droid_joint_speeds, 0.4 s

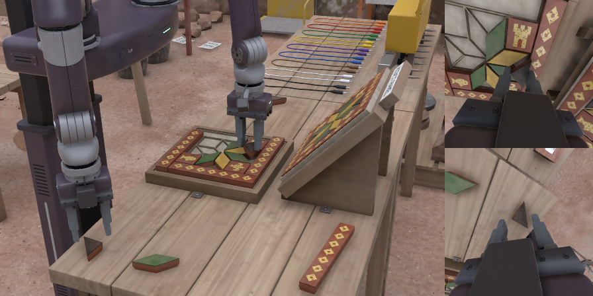R joints 54 37 51 94 -5 -2 0, 226 -416 55, 0 0 -100, -76 -65 0, 50. L joints -29 59 9 101 1 10 119, 393 1 78, 0 0 -100, 100 1 0, 32. Torso joints 849. Base. Camera 847 -1184 711, -36 81 -45, 92 39 -3

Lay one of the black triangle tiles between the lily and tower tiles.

[0.00, 0.14, 0.07, -0.13, 0.09, -0.07, -0.07, 0.47, 0.01, 0.11, 0.03, -0.07, 0.04, -0.08, -0.02, 0.99, 0.000, 0.000, 0.000, 0.000]
